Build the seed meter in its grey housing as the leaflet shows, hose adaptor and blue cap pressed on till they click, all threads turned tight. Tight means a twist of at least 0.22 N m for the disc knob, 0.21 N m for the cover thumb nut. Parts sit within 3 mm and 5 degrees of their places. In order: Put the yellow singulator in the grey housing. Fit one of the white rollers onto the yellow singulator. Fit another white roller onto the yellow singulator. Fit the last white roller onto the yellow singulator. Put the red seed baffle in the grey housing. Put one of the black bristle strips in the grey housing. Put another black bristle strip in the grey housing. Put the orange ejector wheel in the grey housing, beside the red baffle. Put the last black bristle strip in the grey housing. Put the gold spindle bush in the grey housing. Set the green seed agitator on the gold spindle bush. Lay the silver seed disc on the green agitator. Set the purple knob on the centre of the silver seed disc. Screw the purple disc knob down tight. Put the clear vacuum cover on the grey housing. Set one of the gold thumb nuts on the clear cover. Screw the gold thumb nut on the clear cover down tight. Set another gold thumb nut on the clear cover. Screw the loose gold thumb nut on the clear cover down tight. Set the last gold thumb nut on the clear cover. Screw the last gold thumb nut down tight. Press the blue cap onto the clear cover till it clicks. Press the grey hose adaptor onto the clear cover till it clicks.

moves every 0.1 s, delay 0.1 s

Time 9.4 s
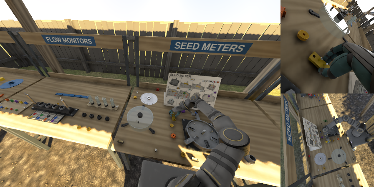C541 R569660366496600500401496516019t513523604i520555605m506555605e595597288 E511541

R467442530500548500500
R466441531501549500500
R472451525501540500500e467449493
R480464518501528501500e470463496
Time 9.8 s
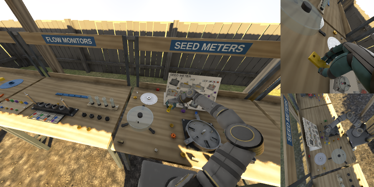C541 R558640377498600502426497567019t513523604i520554605m506555605e587576284 E511541

R490481509500515501500e482480498
hold
R500498501500502500500
hold
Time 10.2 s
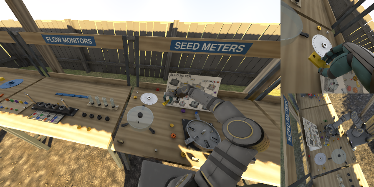C541 R554633380498600503440496580019t513523604i520554605m506555605e582571284 E511541

hold
hold
B498495500
B494486500
B488475500
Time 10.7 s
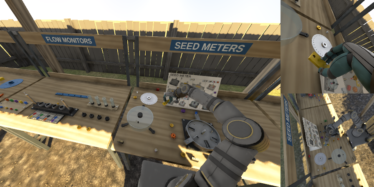C541 R554633380498600503440497580019t513523604i520554605m506555605e583571283 E511541

B484466500
B480457500
B476449500
B473442500
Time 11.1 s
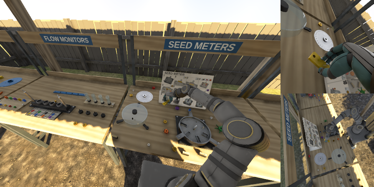C541 R554633380498600503440496580019t513523604i520554605m506555605e583571283 E511541

B471437499
B469434499
B468433500
B469434500
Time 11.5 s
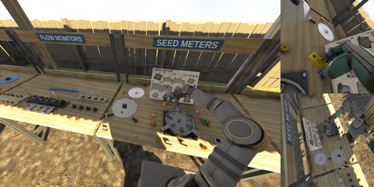C541 R554633380498600503440496580019t513523604i520554605m506555605e582571283 E511541

B470436500
B472439500
B474444500
B478452500
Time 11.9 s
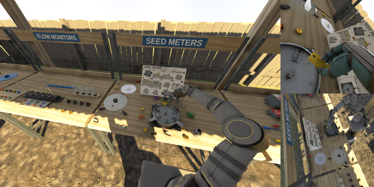C541 R554633380498600503440496580019t513523604i520554605m506555605e582571284 E511541

B481460500
B486469500
B490479499
B495490500
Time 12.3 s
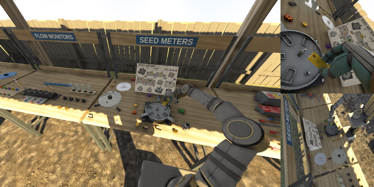C541 R554633380497600503440496580019t513523604i520554605m506555605e581571284 E511541

hold
hold
hold
hold
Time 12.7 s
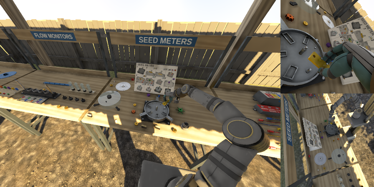C541 R554633380498600503440496580019t513523604i520554605m506555605e582571283 E511541

hold
Re507506500
R500500500e515514499
Re522523499
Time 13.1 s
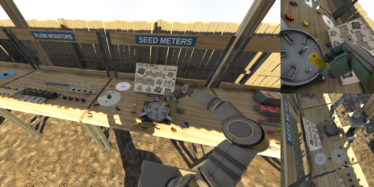C541 R554633380498600503440496580019t513523604i520554605m506555605e584572283 E511541

Re524528500
R500499500e523531501
Re522534502
Re519536503
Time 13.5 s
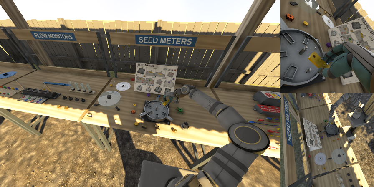C541 R554633380498600503440496580019t513523604i520554605m506555605e592583284 E511541

R498502503500504500500e513530504
R495506507500510500500
R486515515500522500500m499493497
R477525523500535500500e471472517
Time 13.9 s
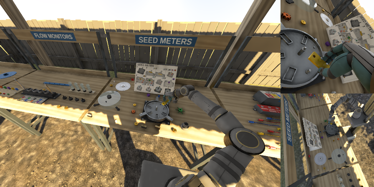C541 R552635382498600503449497586019t513523604i520554605m505555605e594589285 E511541

R469533529500545500500e454467527
R467536532500550500500e441474537
R471530529501544500500e445488536
R479520523502534500500e460502530
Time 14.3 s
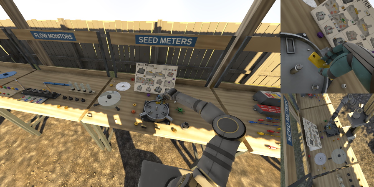C541 R542647392500600502500498600019t513523604i520554605m505554605e577580296 E511541

R488511514502521499500e478508519
hold
hold
hold
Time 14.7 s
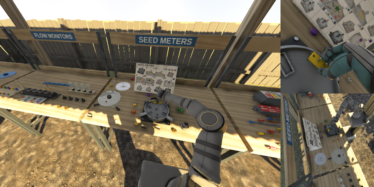C541 R539650396501600504519496598019t513523604i520554605m505554605e572582301 E511541

R500500500
R500503501501500502500
R501506501501499503500
R501509501
R501510500
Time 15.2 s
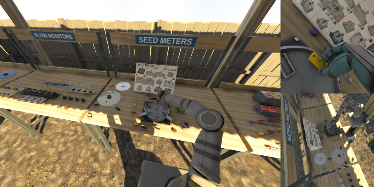C541 R539651396499600505519496598019t513523604i520554605m505554605e572583301 E511541

R500509499501500500500
R500507499503500499500e503503500
R501505498506500499500e506502498
R500504498507500499500e507502497
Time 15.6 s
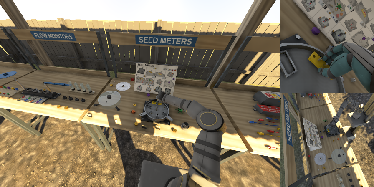C541 R539654396499600507518494598019t513523604i520554605m505554605e573584301 E511541

R500503498507500499500
hold
R500501499
R500501499501500500500
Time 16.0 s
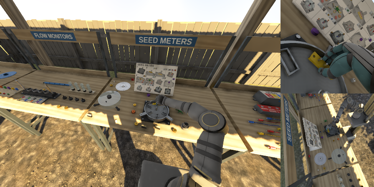C541 R539655396500599514518486597019t513523604i520554605m505554605e575584301 E511541

hold
hold
hold
Rt500509498i500495499m500495499
Rt500503500i500498500m500498500
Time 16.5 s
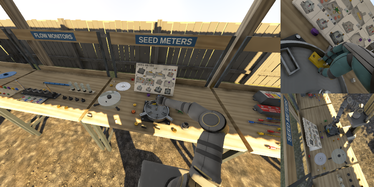C541 R539655396500599515518486597019t513523604i520555605m505555605e575584301 E511541

Rt500499500i500501500m500501500
Rt500498500
Rt500498500i500502500m500502500
Rt500497500i500502500m500502500
Rt500497500m500502500
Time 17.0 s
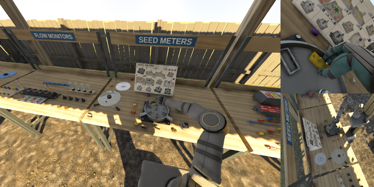C541 R539655396500599515518486597022t513522604i520557606m505556605e575584301 E511541

Rt500496500m500502499
R501499501
R502493501m500502500
R505483501500501500500t500497500m500502500
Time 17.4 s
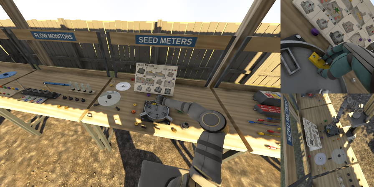C541 R539655396500599515518486597026t513519604i520558606m505558604e575584301 E511541

R513466503499503500500t500500501i500501500m500502501
R524453505499505500500
R538447509498508500500i500502500
R548451511497510500500i500500499
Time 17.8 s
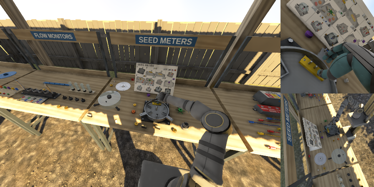C541 R542646397501599514521486597029t513518604i520559606m505560605e575581298 E511541

R554465513497512500500t500501500m500499500
R556483513496513500500
R556506513497513500500i500500501
R556524513497513501500i500500501
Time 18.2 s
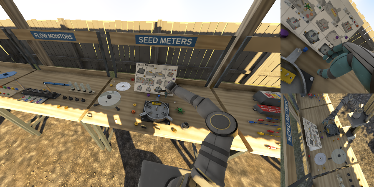C541 R559633400502599510533490594028t513519605i520559605m505560605e577580296 E511541

R554542513497512501500
R551550512497511500500
R540546510498509500500
R527534507499506500500
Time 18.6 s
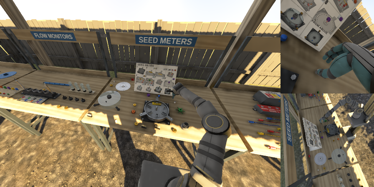C541 R578644405502600506547494588027t513519605i520559606m505559605e579589300 E511541

R515518503
hold
hold
hold
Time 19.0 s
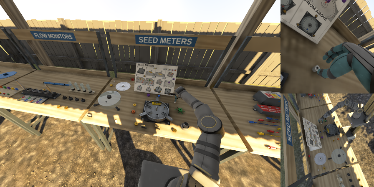C541 R586653406502600504551495586027t513519605i520559606m505559605e579595303 E511541

R498506499
R498513499500500499500
R498519499
R499518500t500502500i500498500m500498500
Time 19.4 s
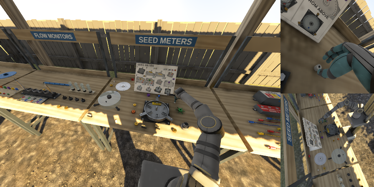C541 R585657406503600504551495586027t513519605i520559606m505559605e579596303 E511541

R500514499t500504499i500497499
R500510499t500502500i500498500
hold
hold
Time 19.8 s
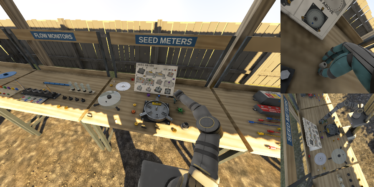C541 R585661406503600504551495586023t513521604i520557605m505557605e579598304 E511541

hold
Rt500502500i500496500m501498500
Rt500505500i500494500m501495500
Ri500494500
Rt500505500i500494500m500495500
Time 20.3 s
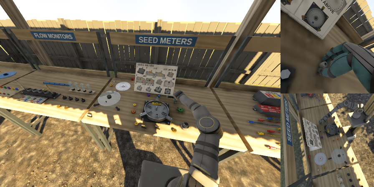C541 R585661406503600504551495586017t513524605i520553606m506554605e579598304 E511541

Rt500505500i500494500m500495500
Rt500505500i500493500m500495500
Rt499500500i500498499m500495500
Rt500505498i499497498m499499499
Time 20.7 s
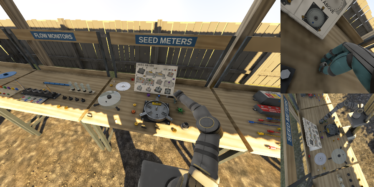C541 R585661406503600504551495586009t513527605i520547607m506550606e579598304 E511541

Rt501510497i499496498m499497498
Rt502516495i499494498m499495497
hold
Ri498494498m500493497
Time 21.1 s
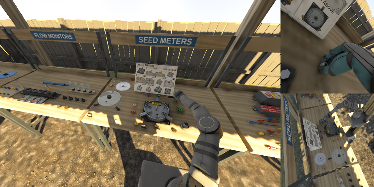C541 R585661406503600504551495586006t513530604i520545605m505550605e579598304 E511541

Rm500492497
Rt500512496
Ri499494498
hold
